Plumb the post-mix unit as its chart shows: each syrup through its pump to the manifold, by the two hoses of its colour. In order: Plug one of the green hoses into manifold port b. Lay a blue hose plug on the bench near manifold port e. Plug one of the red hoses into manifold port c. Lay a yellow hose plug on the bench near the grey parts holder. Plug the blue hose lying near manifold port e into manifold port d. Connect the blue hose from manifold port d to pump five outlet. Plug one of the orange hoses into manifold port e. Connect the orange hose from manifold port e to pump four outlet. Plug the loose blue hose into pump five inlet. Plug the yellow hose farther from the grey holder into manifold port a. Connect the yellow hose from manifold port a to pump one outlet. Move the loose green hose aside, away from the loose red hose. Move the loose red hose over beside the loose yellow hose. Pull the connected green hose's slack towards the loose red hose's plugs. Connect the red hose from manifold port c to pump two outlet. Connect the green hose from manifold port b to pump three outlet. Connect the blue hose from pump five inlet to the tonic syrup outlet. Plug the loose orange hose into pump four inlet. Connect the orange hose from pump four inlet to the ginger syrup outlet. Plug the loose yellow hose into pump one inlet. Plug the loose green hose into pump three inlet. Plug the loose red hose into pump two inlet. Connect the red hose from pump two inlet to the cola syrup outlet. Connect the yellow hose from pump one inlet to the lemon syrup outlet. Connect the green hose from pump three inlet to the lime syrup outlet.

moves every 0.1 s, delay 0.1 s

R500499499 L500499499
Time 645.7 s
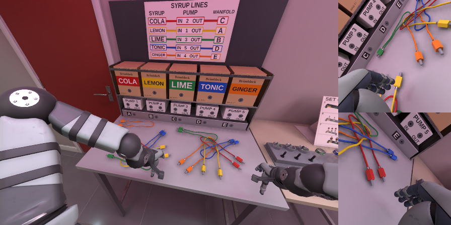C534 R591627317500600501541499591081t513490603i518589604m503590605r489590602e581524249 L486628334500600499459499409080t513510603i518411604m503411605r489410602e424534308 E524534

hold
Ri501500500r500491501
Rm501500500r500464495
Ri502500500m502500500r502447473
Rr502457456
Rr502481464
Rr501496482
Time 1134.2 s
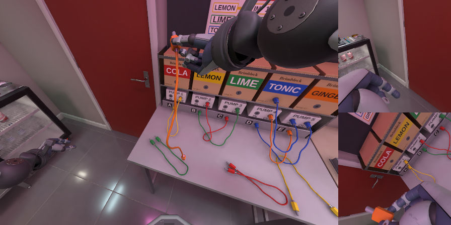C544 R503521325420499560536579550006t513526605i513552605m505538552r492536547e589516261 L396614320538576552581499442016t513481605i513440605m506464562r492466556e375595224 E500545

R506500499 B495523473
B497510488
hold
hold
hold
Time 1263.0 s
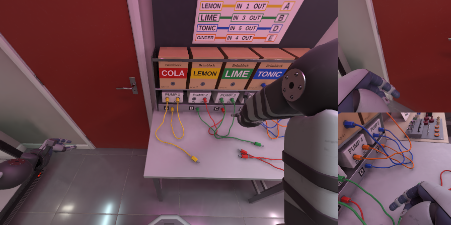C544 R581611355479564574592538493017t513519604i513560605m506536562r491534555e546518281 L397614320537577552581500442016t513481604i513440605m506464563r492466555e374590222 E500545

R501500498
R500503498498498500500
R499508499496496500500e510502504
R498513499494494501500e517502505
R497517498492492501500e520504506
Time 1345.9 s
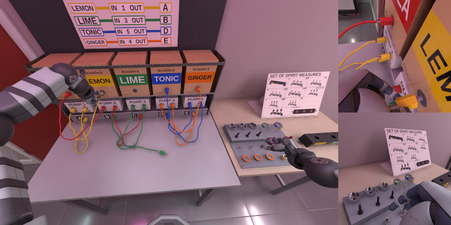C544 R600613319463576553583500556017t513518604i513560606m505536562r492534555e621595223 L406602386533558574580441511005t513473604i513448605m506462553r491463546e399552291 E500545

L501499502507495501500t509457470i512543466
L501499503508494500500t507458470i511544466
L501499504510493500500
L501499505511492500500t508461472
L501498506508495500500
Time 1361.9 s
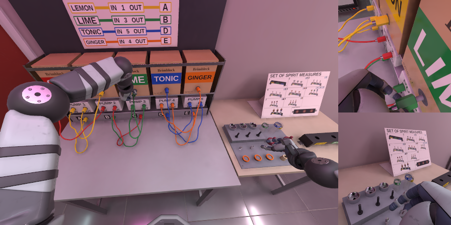C544 R600613319463576553583500556017t513518604i513560606m505536562r492534555e621595223 L450602388537566565580442513006t510473604i513448605m506462552r491463547e431542301 E500545

L499499500t505482494i503518493
Lt506479492i504521491
Lt506476490i505524489
Lt506473488i505526487
Lt507469486i506530484
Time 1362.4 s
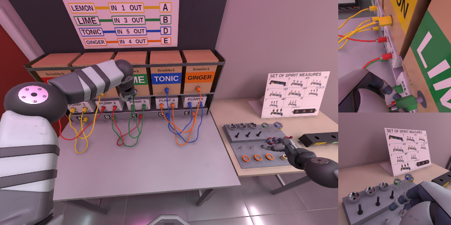C544 R600613319463576553583500556017t513518604i513560606m505536562r492534555e621595223 L450602388534562571580441513005t510473604i513448605m506462552r491463547e430542301 E500545

Lt507469485i506530483
hold
L499499500501500500500
L500499501503498500500t510460474i509539471
L500498501506496500500t511457471i510541468
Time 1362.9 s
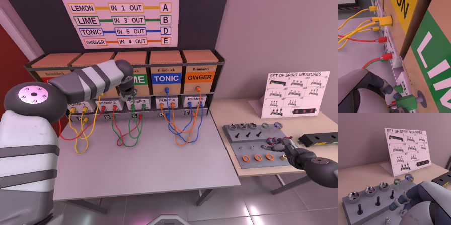C544 R600613319463576553583500556017t513518604i513560606m505536562r492534555e621595223 L450602388534562571580441513004t510472604i514448605m506462552r491463547e429542301 E500545

L501498502508495501500t511457470i510542467
L502498502510493501500t512458471
L503498503512492500500t512459471
L503498504514491500500t512461471
L502497506512493500500
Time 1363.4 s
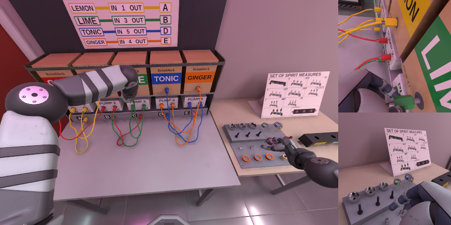C544 R600613319463576554583500556017t513518604i513560606m505536562r492534555e621595223 L451601389525551582579440513001t508467602i513444605m506462552r491463547e430543302 E500545

L502497508506496500500t512464473
L501497508
L501496508
L502496510
L502496512
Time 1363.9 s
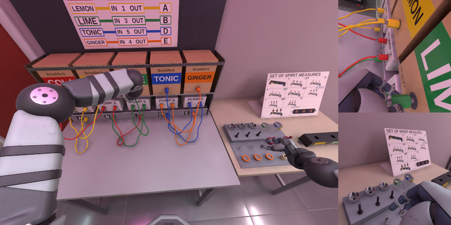C544 R600613320463576554583500556017t513518604i513560606m505536562r492534555e621595224 L452600392519543588578439513000t507463600i512440605m506462552r491463547e433544304 E500545

L502496513
L502496513
L502496513t512469476
L501496512
L500495509
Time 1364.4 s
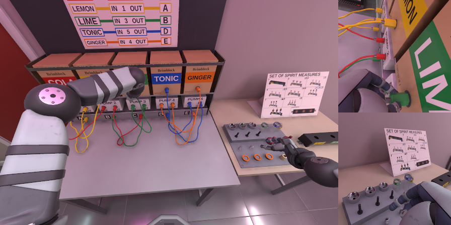C544 R600613320463576554583500556017t513518604i513560606m505536562r492534555e621595224 L453599394519544588578439514000t507459599i511436605m506462552r491463547e436545304 E500545

L500495510
Lt512472478i513555466
hold
hold
hold
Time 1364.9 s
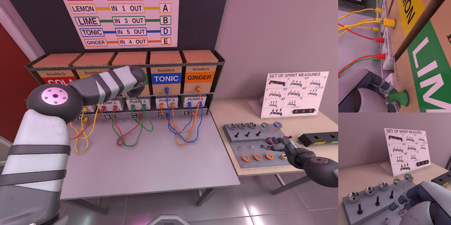C544 R600613320463576554583500556017t513518604i513560606m505536562r492534555e621595225 L453599394519544588578439514000t507458598i511435605m506462552r491463547e436545305 E500545

hold
L497500505t511473479i512554469
L494503501t510479486i511550476m500501502r500501501
L493506499t506499499i505531492m500501505r500502504
L492506497t505517505i502509500m500502507r500502505
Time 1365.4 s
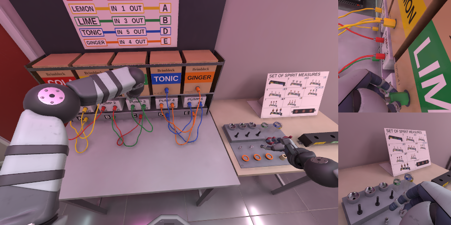C544 R600613320463576554583500556017t513518604i513560606m505536562r492534555e621595224 L452599394519543588578439513000t508460599i511436605m506462553r491464547e434544304 E500545

L495504498t505518503i501500500m500501507r500500506
L498500498t505515502r500500506
L500495491499502500500t502509501m500499503r500501507
L500490482497503500500t500503500r500501506
L500485473495504500500t499499500
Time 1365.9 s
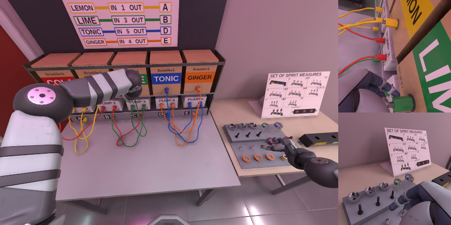C544 R600614319463576553583500556017t513518604i513560606m505536562r492534555e621595223 L451600391520543588578439512017t514482604i513440605m506464562r491466555e431543302 E500545

L501482466495504499500r500500499
L502487457496503499500r500500497e488473480
L504493449497501499500e495467475
L505496444e498469474
L505499443498500500500e500472474
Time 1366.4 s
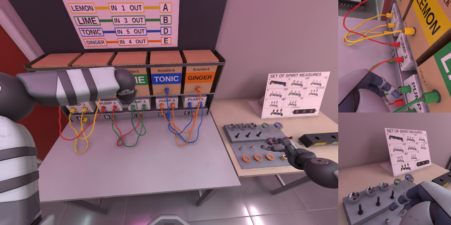C544 R600614319463576553583500556017t513518604i513560606m505536562r492534555e621595223 L453594371526549583578439512017t513481604i513440605m506463562r491467556e424531292 E500545

L505500443e501475475
L505500445498499500500e506476474
L504500455e506481479
L503500469e503488487
L501500484
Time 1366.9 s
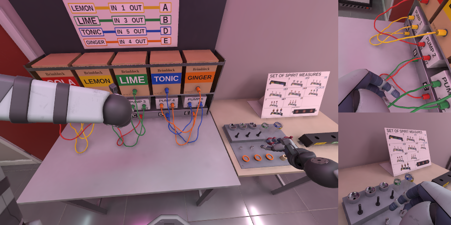C544 R600614319463576553583500556017t513518604i513560606m505536562r492534555e621595223 L455594343525551583578439514017t513481604i513440605m506463562r491467556e425517278 E500545

hold
hold
hold
hold
L499499498500501499500
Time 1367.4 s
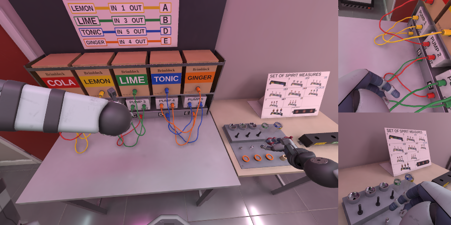C544 R600614319463576553583500556017t513518604i513560606m505536562r492534555e621595223 L456594339525551582578439514017t513481604i513440605m506463562r491467556e425516277 E500545

L498499499499502499500
L497499500499504500500
L496499501499506500500e486506501
L494499501499508500500e479510501
L492499501499510500500e475512499
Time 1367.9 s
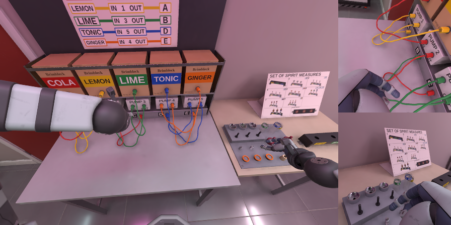C544 R600614319463576553583500556017t513518604i513560606m505536562r492534555e621595223 L455594339530552580579439510017t513481604i513440605m506463562r491467556e421517276 E500545

L491498502499512501500e472514497
L490498502499513501500e469517496
L487499501500514501500e465521494
L484499501502514502500e463524492
L481499500503515503500e462528489
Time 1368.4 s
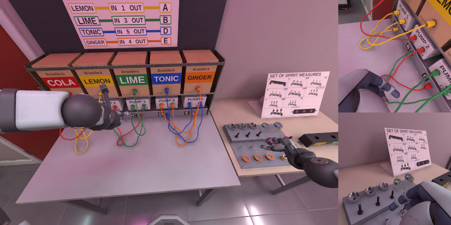C544 R600614319463576553583500556017t513518604i513560606m505536562r492534555e621595223 L451593340546554571580440494017t513481604i513440605m506463562r491467556e404525274 E500545

L478500499503515504500e462532485
L475501498504515505500e463535482
L473502497505514506500e465538479
L470504496506513508500e468541477
L468506494506512509500e472542474
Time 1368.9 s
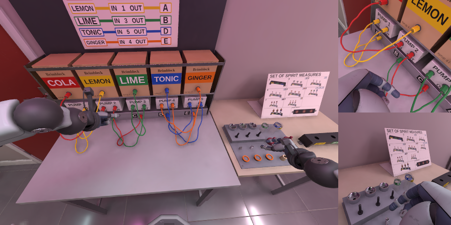C544 R600614319463576553583500556017t513518604i513560606m505536562r492534555e621595223 L440594340559554560579448468017t513481604i513440605m506463562r491467556e384543266 E500545

L466508492506510510500e476542471
L465510490506509511500
L465512487506507512500
L466513486505506512500
L467515484503505513500
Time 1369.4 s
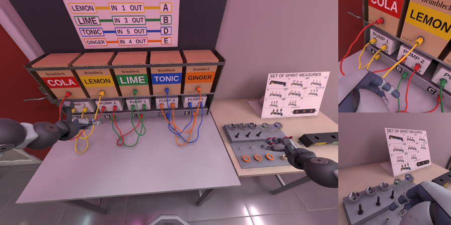C544 R600614319463576553583500556017t513518604i513560606m505536562r492534555e621595223 L422599336559559555580468449017t513481604i513440605m506463562r491467556e372566249 E500545

L468515483502503513500
L470515482502502512500e502530470
L473516482501502512500
L476516482500501511500
L480513484499501509500
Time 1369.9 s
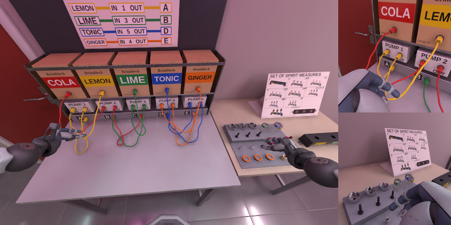C544 R600614319463576553583500556017t513518604i513560606m505536562r492534555e621595223 L405608327548569554581489443017t513481604i513440605m506463562r491467556e371584232 E500545

L483511486498501508500
L486509488499500507500
L490507490499500505500
L494504493499500503500
L498502496
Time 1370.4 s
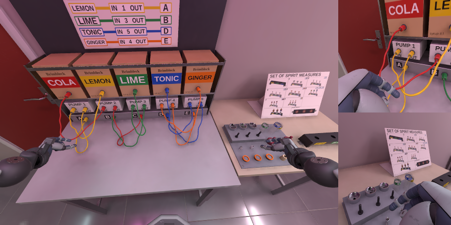C544 R600614320463576553583500556017t513518604i513560606m505536562r492534555e621595224 L396614321538576552581499442017t513481604i513440605m506463562r491467556e374593223 E500545

hold
hold
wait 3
L501499499
hold
hold
